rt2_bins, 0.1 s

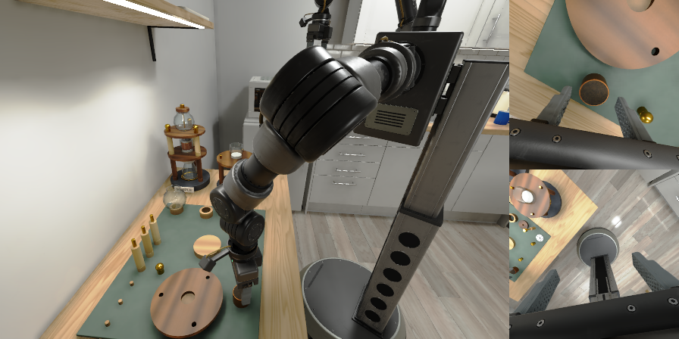R 384 -38 1327, 0 0 -100, 0 -100 0, 110. L 203 612 826, 0 0 -100, 82 -58 0, 66. Base. Camera -37 895 1361, 53 -71 -47, -79 -61 3

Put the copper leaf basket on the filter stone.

0 128 128 128 128 128 128 0 128 128 125 128 128 128 101 128 128 128
